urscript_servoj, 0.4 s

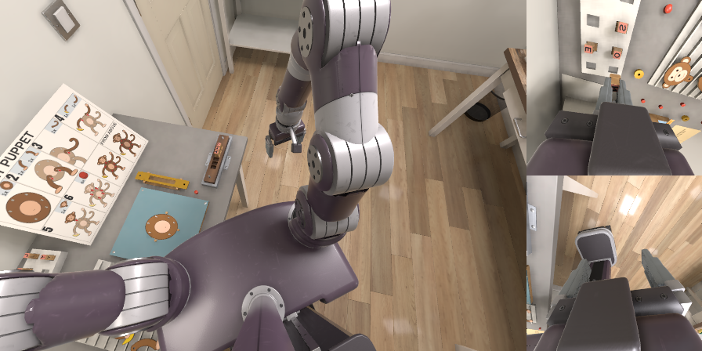R joints 12 10 28 122 0 20 -12, 332 -246 125, 0 0 -100, 0 -100 0, 94. L joints 77 38 22 79 0 41 -105, 160 636 102, 0 0 -100, -47 -88 0, 13. Torso joints 769. Base. Camera -4 -23 762, 38 -17 -91, -40 -92 0
servoj([0.2110, 0.1828, 0.4821, 2.1347, -0.0025, 0.3429, -0.2087]) # right
rq_move(0) # right
servoj([1.3512, 0.6599, 0.3821, 1.3809, -0.0009, 0.7144, -1.8407]) # left
rq_move(220) # left
set_torso([0.769])
set_base([0.000, 0.000, 0.0000])

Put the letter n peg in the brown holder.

servoj([0.2114, 0.1824, 0.4820, 2.1350, -0.0009, 0.3432, -0.2105]) # right
servoj([1.2531, 0.4587, 0.4700, 1.6099, 0.0091, 0.6020, -1.7666]) # left
rq_move(255) # left
set_base([0.000, 0.000, 0.0002])
